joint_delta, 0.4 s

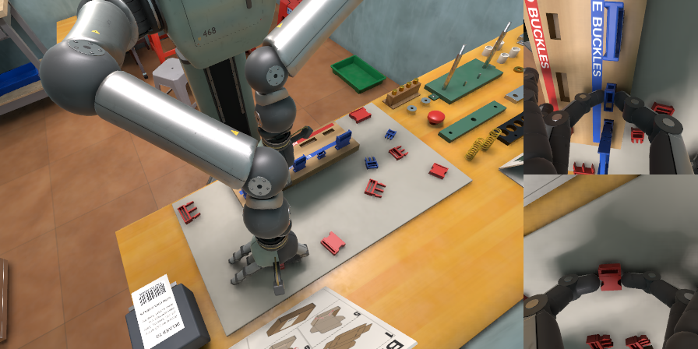R joints 104 18 -128 73 -60 21 -104, 633 -175 9, 0 0 -100, -34 -94 -1, 21, tips 0 -20 128, 23 102 130, 0 18 130, -23 102 130. L joints 106 -1 -112 91 -66 21 2, 454 -69 52, -10 -1 -99, 99 -1 -10, 8, tips 0 12 144, 23 -84 143, 0 -13 147, -23 -78 146. Torso joints 656. Base. Camera 841 -244 646, -56 20 -80, 48 87 -12

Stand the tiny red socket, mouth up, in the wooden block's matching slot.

R506502502504496502500481t500509497i500492507m500487494r500492507 L512504509503492512499511t500509500i500492495m500493499r500489494 B500500500
